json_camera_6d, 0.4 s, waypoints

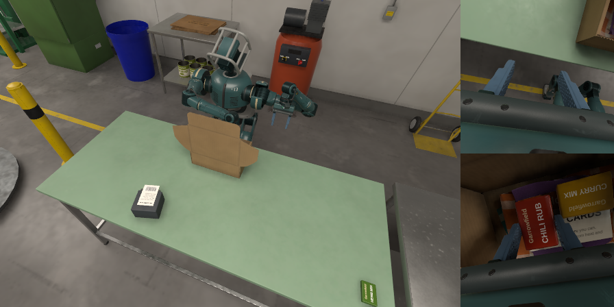R -25 -8 1308, -16 88 44, -93 -28 23, 54. L 282 -164 1305, -15 88 44, -93 -27 23, 70. Base. Camera 1857, 2 -68 -74
{"right": {"position": [-0.025, -0.008, 1.308], "rotation": [-0.325, 0.374, -0.868, -0.932, -0.280, 0.229], "gripper": 0.054}, "left": {"position": [0.282, -0.164, 1.305], "rotation": [-0.327, 0.379, -0.866, -0.933, -0.274, 0.232], "gripper": 0.070}, "base": [0.000, 0.000, 0.000]}

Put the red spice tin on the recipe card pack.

{"right": {"position": [-0.025, -0.001, 1.316], "rotation": [-0.325, 0.374, -0.869, -0.933, -0.280, 0.228], "gripper": 0.045}, "left": {"position": [0.282, -0.164, 1.305], "rotation": [-0.327, 0.379, -0.866, -0.933, -0.274, 0.233], "gripper": 0.070}, "base": [0.000, 0.000, 0.000]}
